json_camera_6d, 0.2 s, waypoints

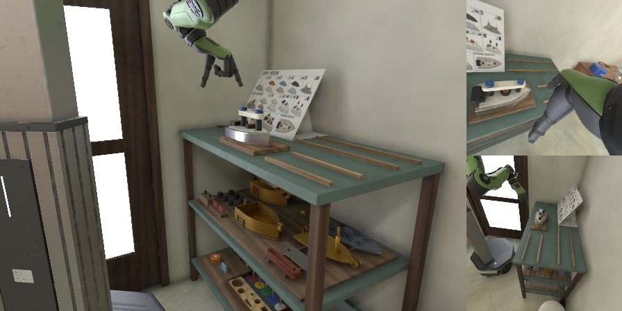R -36 -219 928, 6 91 40, 98 3 -21, 72, tips 15 -12 123, 15 106 124, 7 43 74, -10 40 66. Base. Camera 1050, -1 -97 -26
{"arm": {"position": [-0.036, -0.219, 0.928], "rotation": [0.208, -0.406, 0.890, 0.976, 0.030, -0.215], "gripper": 0.072, "thumb": [0.015, -0.012, 0.123], "index": [0.015, 0.106, 0.124], "middle": [0.007, 0.043, 0.074], "ring": [-0.010, 0.040, 0.066]}, "base": [0.000, 0.000, 0.000]}

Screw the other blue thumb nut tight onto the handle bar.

{"done": true}
